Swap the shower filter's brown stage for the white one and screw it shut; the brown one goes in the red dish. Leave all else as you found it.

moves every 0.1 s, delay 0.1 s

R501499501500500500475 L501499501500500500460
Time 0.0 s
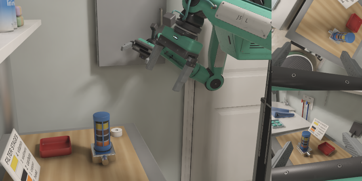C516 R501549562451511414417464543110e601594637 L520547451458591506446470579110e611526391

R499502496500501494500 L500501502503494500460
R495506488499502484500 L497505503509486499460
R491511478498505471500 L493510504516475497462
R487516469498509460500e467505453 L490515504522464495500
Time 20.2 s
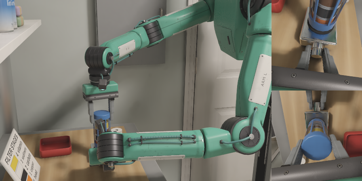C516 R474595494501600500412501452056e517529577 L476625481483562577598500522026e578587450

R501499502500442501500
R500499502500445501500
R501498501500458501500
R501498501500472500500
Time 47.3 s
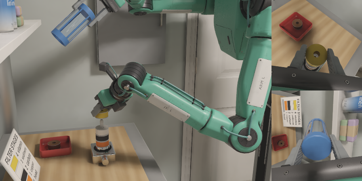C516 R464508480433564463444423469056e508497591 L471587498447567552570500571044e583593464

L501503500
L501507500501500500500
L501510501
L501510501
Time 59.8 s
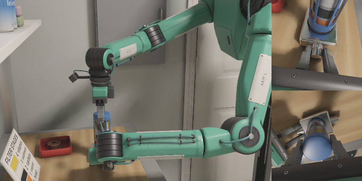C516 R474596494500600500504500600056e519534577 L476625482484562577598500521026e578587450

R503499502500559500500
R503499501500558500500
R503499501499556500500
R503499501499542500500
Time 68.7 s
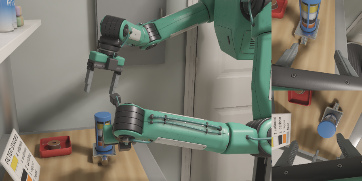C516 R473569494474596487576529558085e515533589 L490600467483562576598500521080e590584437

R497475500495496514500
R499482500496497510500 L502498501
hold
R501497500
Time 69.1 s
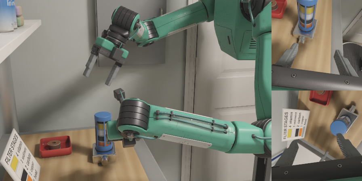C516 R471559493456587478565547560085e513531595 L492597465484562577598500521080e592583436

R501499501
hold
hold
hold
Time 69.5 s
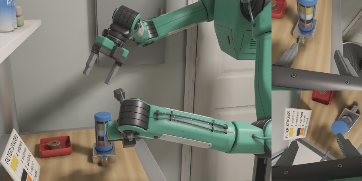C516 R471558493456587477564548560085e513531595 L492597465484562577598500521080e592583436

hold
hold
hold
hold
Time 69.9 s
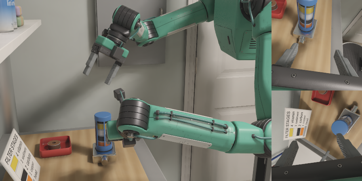C516 R471558493456587477564548560085e513531595 L492597465484562577598500521080e592583436

hold
hold
hold
hold
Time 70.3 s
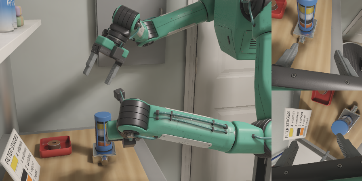C516 R471558493456587477564548560085e513531595 L492597465484562577598500521080e592583436

done
